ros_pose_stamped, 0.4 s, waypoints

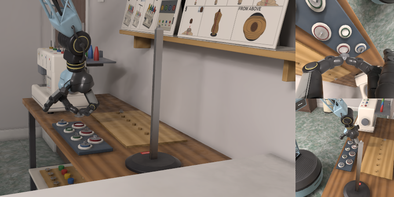R 709 89 67, 10 31 -94, -80 59 11, 5, tips 0 -15 158, 30 116 164, 0 13 161, -30 117 164. Camera 507 -1286 418, 31 93 -21, 95 -31 4
pose: {position: {x: 0.7091, y: 0.0886, z: 0.0666}, orientation: {x: -0.439, y: 0.883, z: 0.120, w: 0.116}}
gripper: {position: 0.0047}
thumb: {thumb_x: 0.0000, thumb_y: -0.0153, thumb_z: 0.1582}
index: {index_x: 0.0303, index_y: 0.1155, index_z: 0.1642}
middle: {middle_x: 0.0000, middle_y: 0.0126, middle_z: 0.1607}
ring: {ring_x: -0.0303, ring_y: 0.1168, ring_z: 0.1639}

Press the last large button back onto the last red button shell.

pose: {position: {x: 0.7088, y: 0.0896, z: 0.0573}, orientation: {x: -0.439, y: 0.883, z: 0.120, w: 0.116}}
gripper: {position: 0.0000}
thumb: {thumb_x: 0.0000, thumb_y: -0.0143, thumb_z: 0.1575}
middle: {middle_x: 0.0000, middle_y: 0.0105, middle_z: 0.1592}
ring: {ring_x: -0.0303, ring_y: 0.1198, ring_z: 0.1612}
